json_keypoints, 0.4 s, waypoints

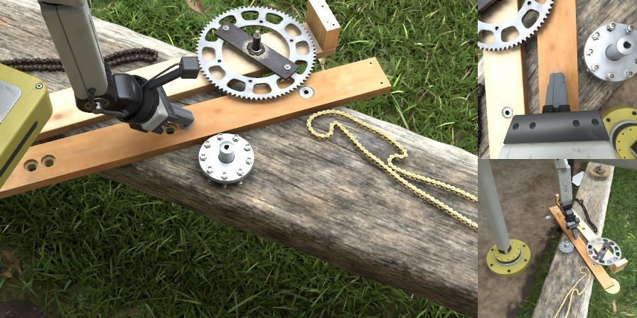R 526 -8 489, 49 -46 -74, -69 -73 0, 0. Camera -75 -325 1468, 49 18 -85, 40 -92 4
{"arm": {"points": [466.8, 47.1, 577.6, 532.5, -1.0, 488.8, 518.7, -15.5, 488.8]}}

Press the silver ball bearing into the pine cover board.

{"arm": {"points": [466.1, 47.6, 571.9, 531.7, -0.6, 483.1, 517.9, -15.1, 483.1]}}
